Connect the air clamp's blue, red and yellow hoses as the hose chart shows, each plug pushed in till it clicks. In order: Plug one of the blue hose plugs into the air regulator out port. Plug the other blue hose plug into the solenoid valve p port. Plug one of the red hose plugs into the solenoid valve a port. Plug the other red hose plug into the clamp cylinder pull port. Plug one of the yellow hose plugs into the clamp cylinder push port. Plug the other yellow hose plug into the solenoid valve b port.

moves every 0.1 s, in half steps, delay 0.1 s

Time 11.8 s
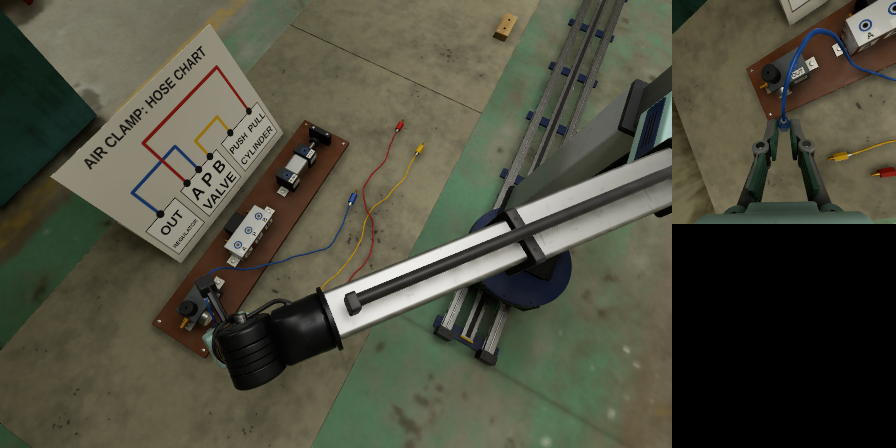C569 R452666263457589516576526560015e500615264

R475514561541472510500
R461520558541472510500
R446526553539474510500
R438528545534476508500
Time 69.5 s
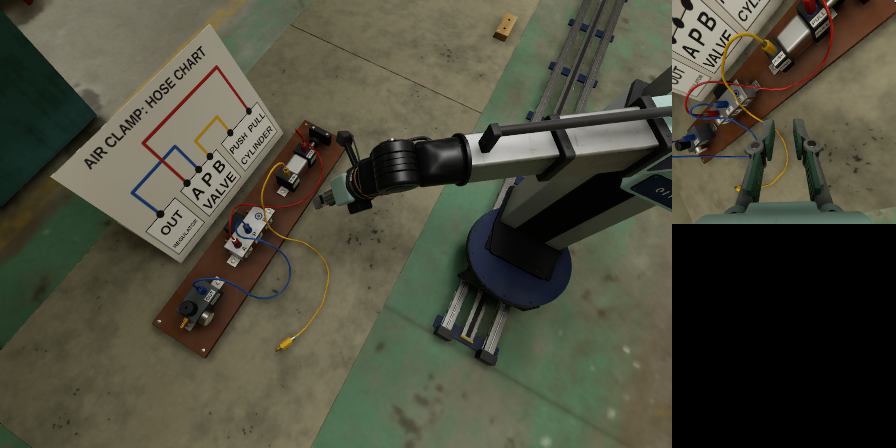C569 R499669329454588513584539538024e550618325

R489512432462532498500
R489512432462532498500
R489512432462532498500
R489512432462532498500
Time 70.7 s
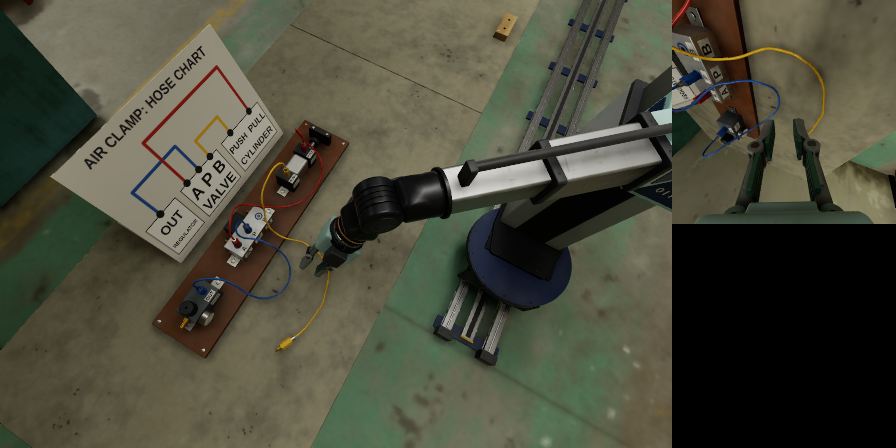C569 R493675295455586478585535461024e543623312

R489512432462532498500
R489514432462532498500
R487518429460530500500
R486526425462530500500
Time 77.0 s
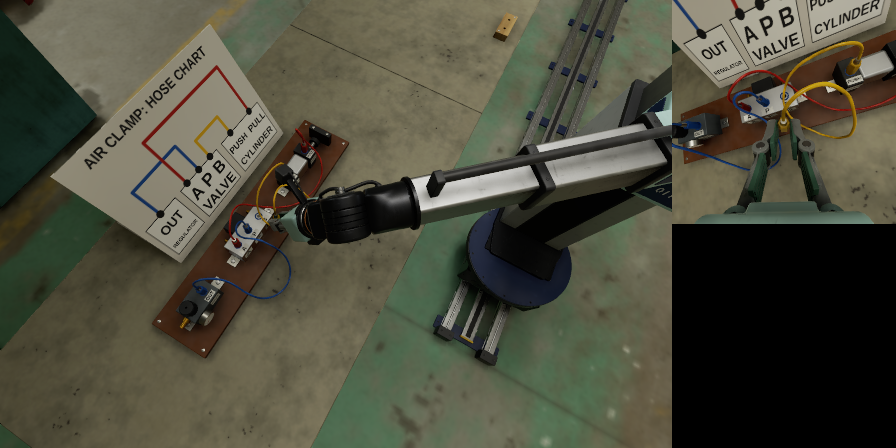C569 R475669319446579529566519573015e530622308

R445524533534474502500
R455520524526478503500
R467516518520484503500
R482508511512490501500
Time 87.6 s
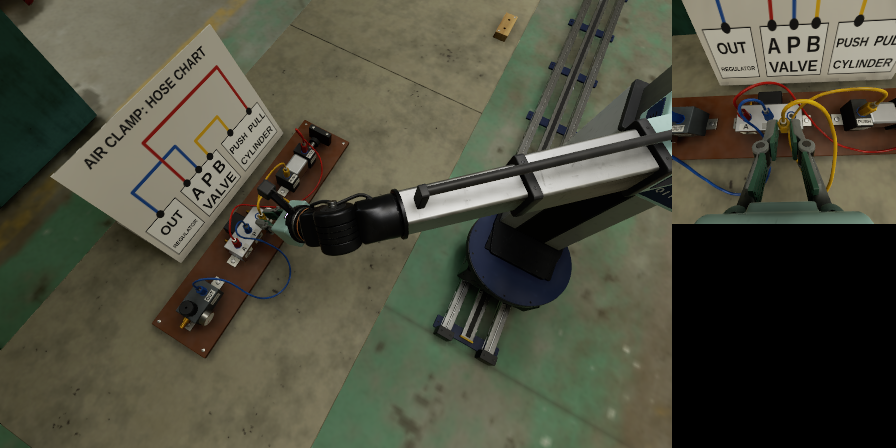C569 R468673320438570534549501587015e528629306

R502538500
R506522510
R513510521
R520504535
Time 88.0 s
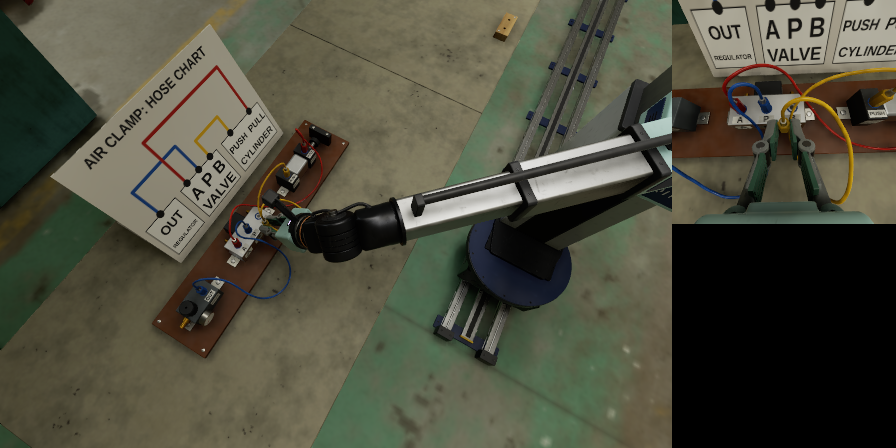C569 R469679319438570534549501587015e528635305

R526502545
R528502551
R528504551
R526508545
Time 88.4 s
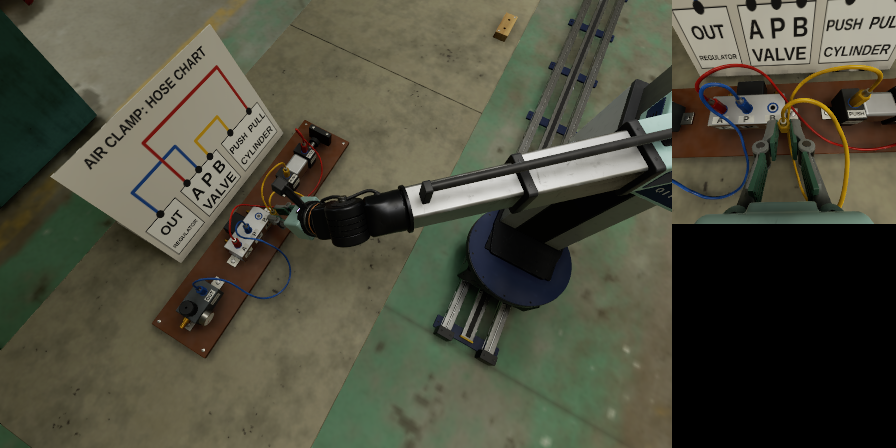C569 R473680327438570534549502587015e532635311

R520512535
R507510512
R493506488
R483502469
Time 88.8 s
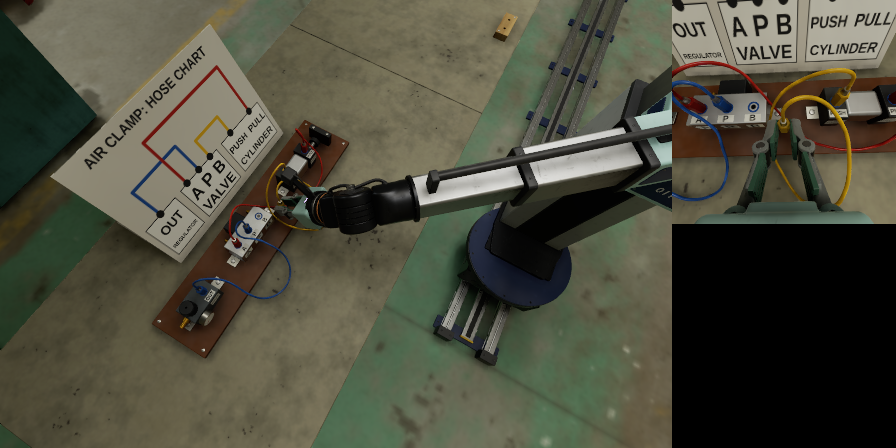C569 R476681332438570534549502587015e536637317

R478498459
R478484461
R483472471
R487460483
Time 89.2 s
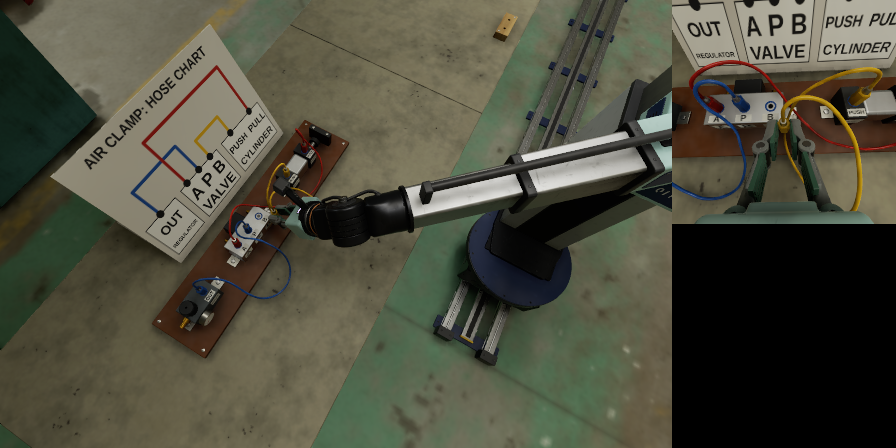C569 R473681326438571534549501587015e533636312

R490458490
R478468499
R464482506
R457498512
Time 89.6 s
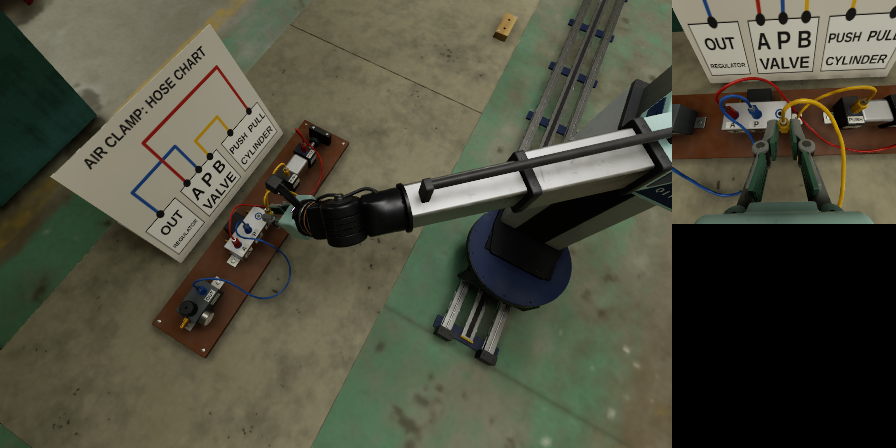C569 R471674324438571534549501587015e530631310

R457502512
R470502509
hold
hold
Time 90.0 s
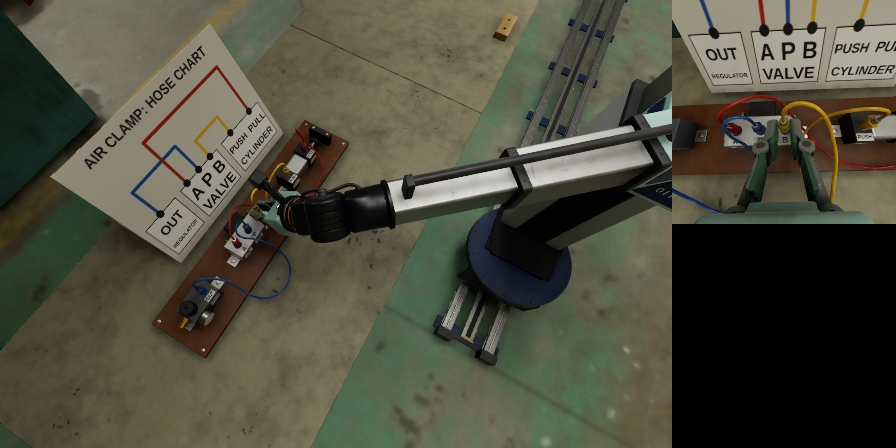C569 R463674326438571534549501587015e524631311

hold
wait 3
R502508500
R502514500500500502500
R502518500
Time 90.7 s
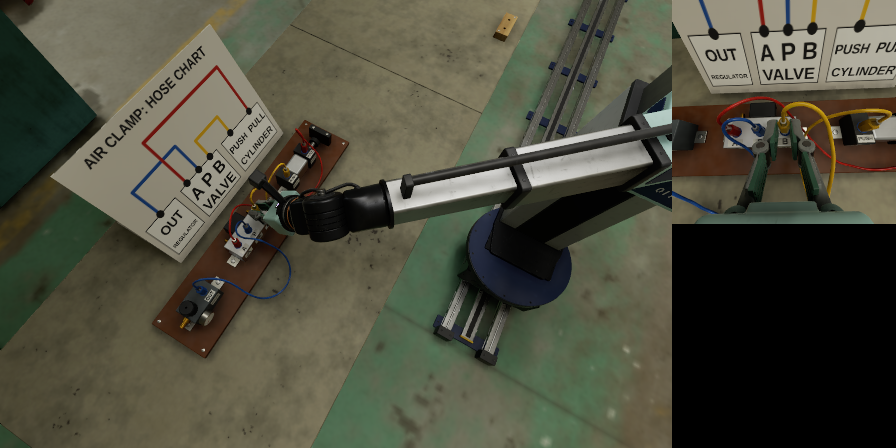C569 R463674326438571534549501587015e523631311

R500518500
R500516502
R498516502500500498500
R500518502
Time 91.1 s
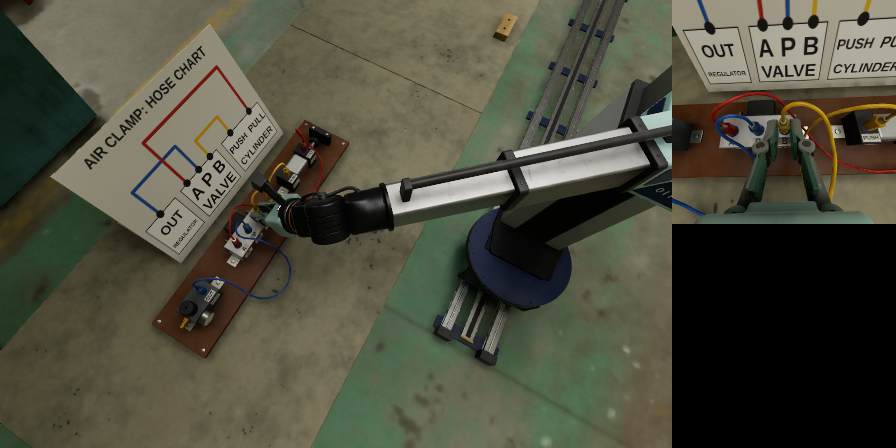C569 R463677326437570534549502587015e524634311

R500522500
R498526500498500496500
R498526502
R498530502
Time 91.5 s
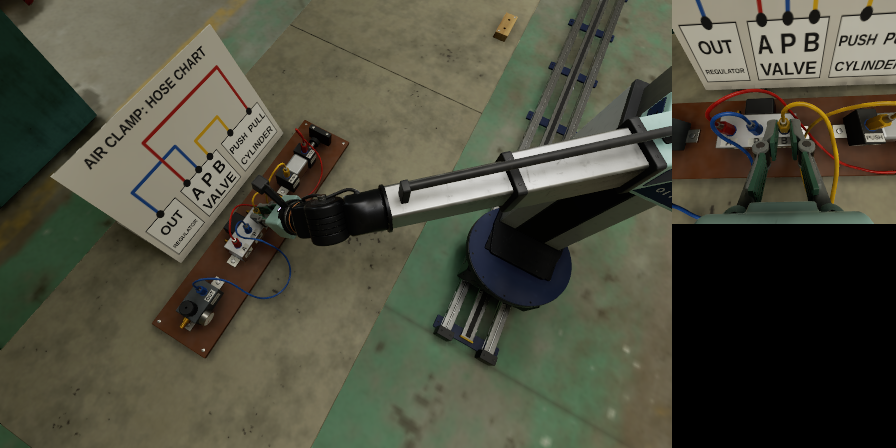C569 R463679326437570534549502587015e523636311

R498534502
R496532502498502494500
R498524502
R498516500498502496500
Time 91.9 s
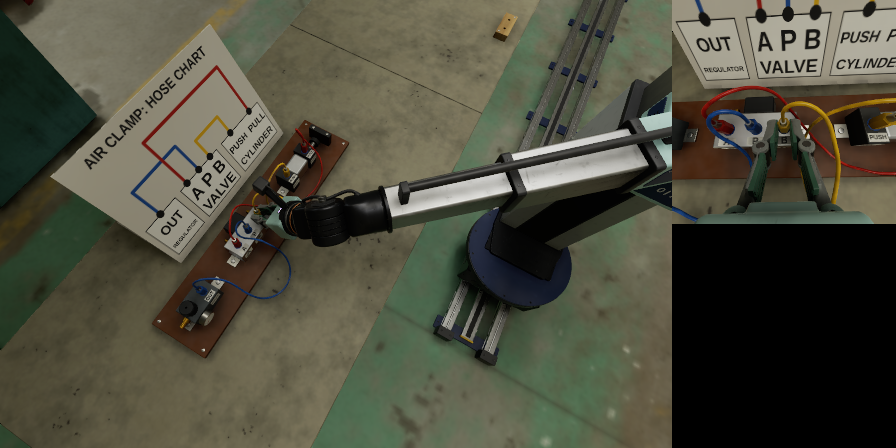C569 R463680326437570534549502587015e523637312

R500508500
R500502500
R500498500500500498500
R500496500
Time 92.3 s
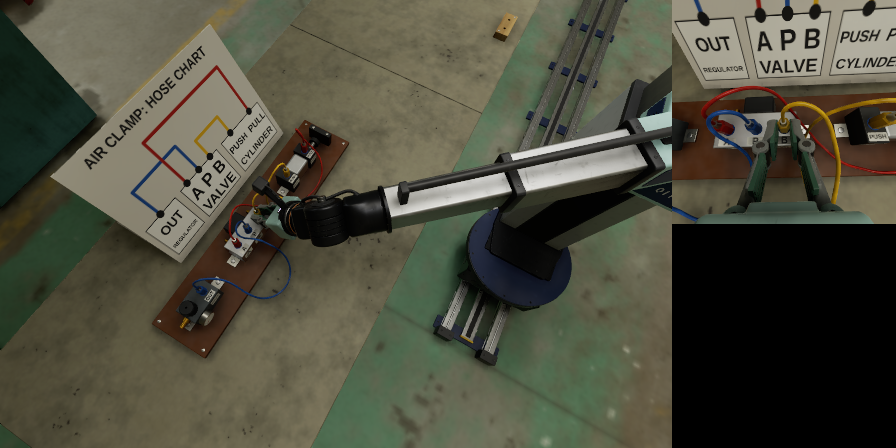C569 R463680326437570534549502587015e523637311

R500496500500500500500
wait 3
R502496500500500502510
R502496500500500502509
hold
hold
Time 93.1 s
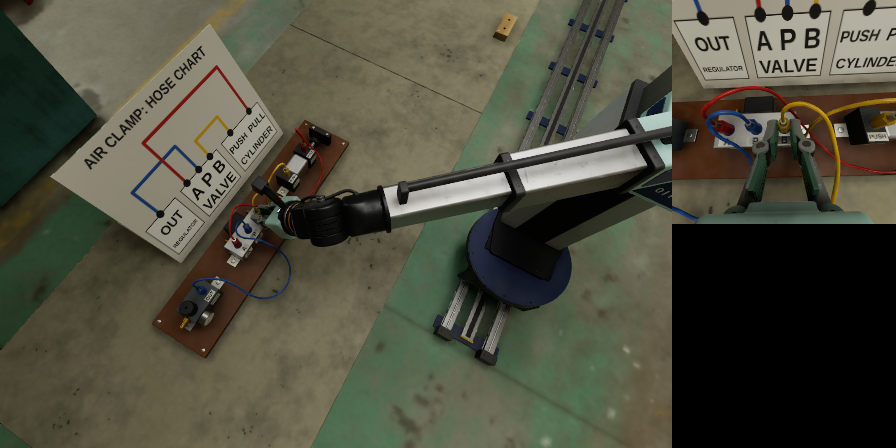C569 R463680326438570534549502587015e523636311

hold
hold
hold
hold
R514496491
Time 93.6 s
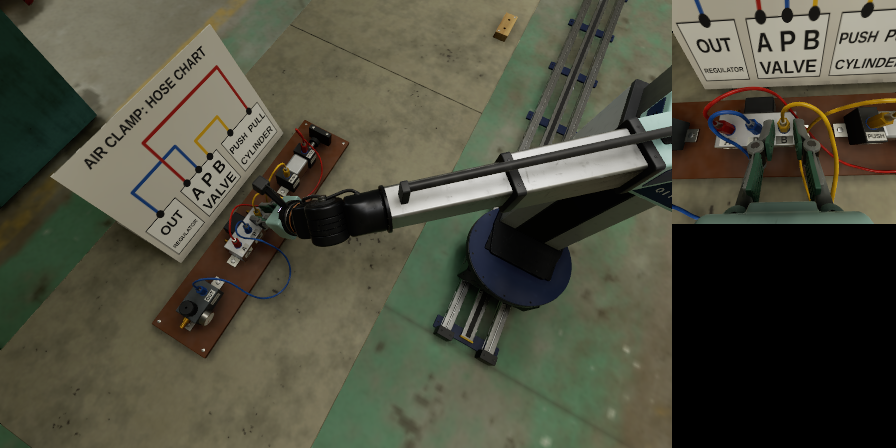C569 R464680326437570534549502587024e524636311

R531488483
R557472467
R574456459500500500536
R586440450
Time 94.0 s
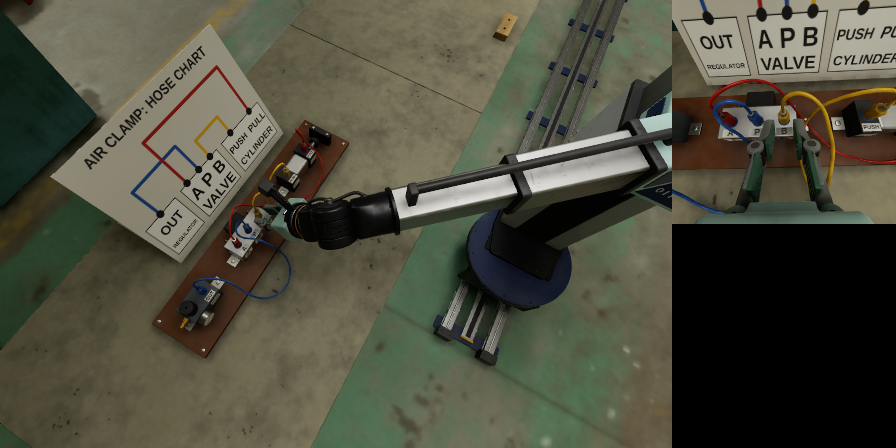C569 R468678324437570534550502587024e528634309

R592428448
R590426450
R582428452
R564444463
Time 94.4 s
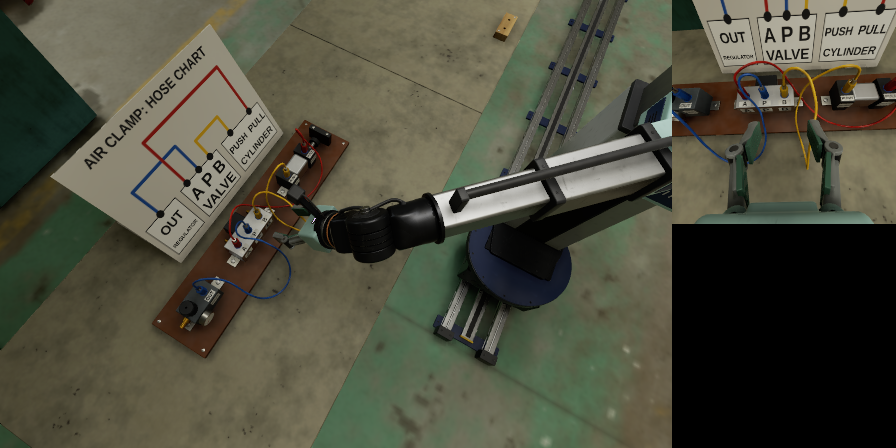C569 R482667316437570534549502587060e542625303

R545460474
R525478485
hold
hold
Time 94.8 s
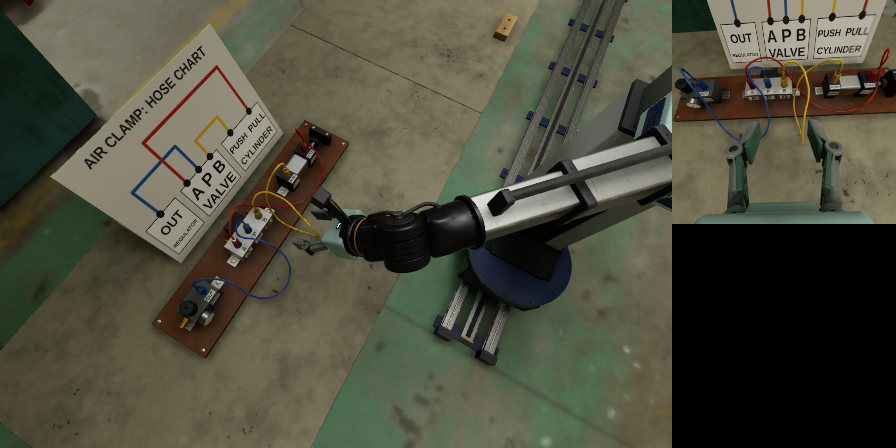C569 R491659311437570534549502587060e551618298

hold
hold
hold
hold
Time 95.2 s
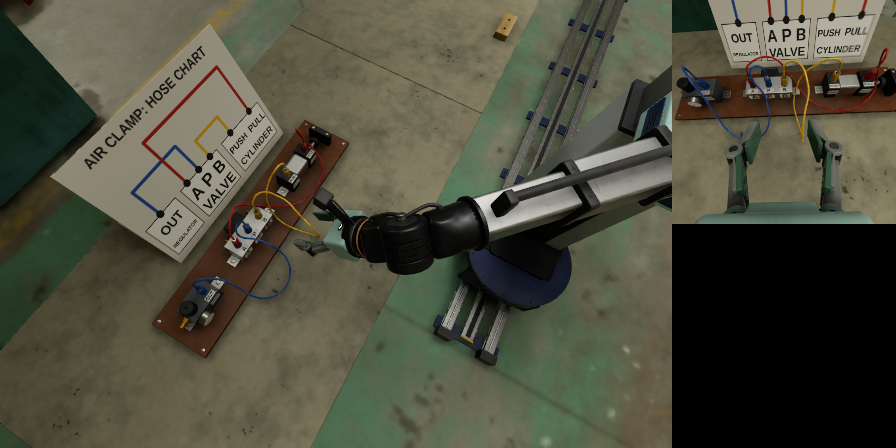C569 R492659310437570534550502587060e551617298

hold
hold
hold
hold
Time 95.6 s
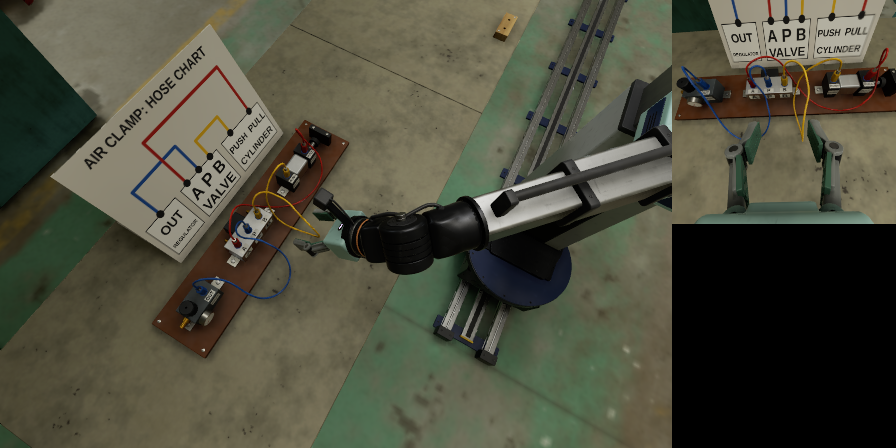C569 R492659310437570534549502587060e551617298

done
